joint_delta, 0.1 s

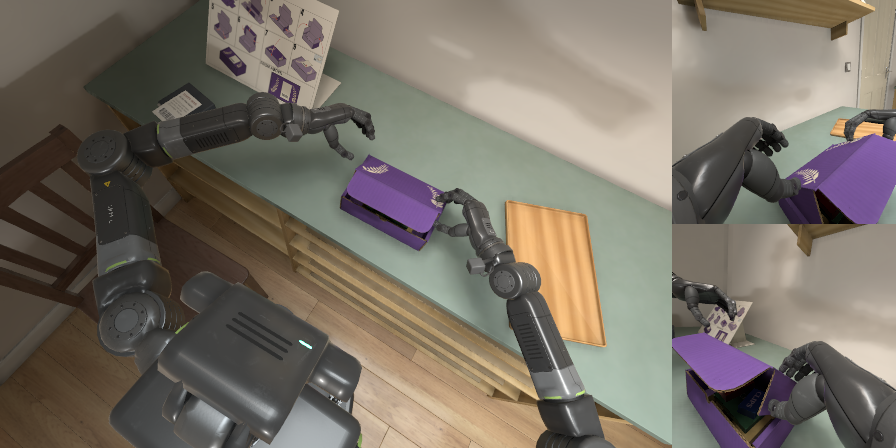R joints 85 56 -78 101 107 -18 6, 593 -110 924, 15 70 -70, 81 32 49, 43, tips 15 18 125, 21 75 125, 4 76 125, -12 76 122, -27 78 110. L joints 101 57 -84 101 99 -26 26, 601 127 998, 16 -66 -74, -86 28 -43, 49, tips 16 -15 125, 21 -78 125, 4 -79 125, -13 -79 122, -27 -81 109. Torso joints 175. Base. Camera 158 -49 1602, 37 17 -91, 53 -85 5

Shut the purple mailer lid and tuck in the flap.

R500499499499499500501499t500499500i500500499m499498500r500500500l500500500 L582464461523381410646499t499500500i500500500m500500500r500500500l500500500 B500500500
